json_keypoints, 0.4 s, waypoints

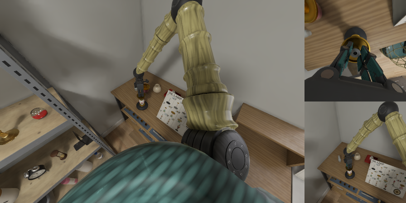R 712 -389 185, 1 1 -100, -89 46 0, 24. Base. Head -39 50. Camera 111 -49 877, 50 -40 -76, -62 -78 0
{"arm": {"points": [710.8, -390.7, 305.5, 731.6, -399.7, 185.6, 692.3, -379.2, 185.4]}, "base": [0.0, 0.0, 0.000], "head": [-0.673, 0.868]}

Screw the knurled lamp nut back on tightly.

{"arm": {"points": [711.5, -389.8, 305.0, 714.5, -406.3, 185.0, 708.3, -372.3, 185.1]}, "head": [-0.672, 0.867]}
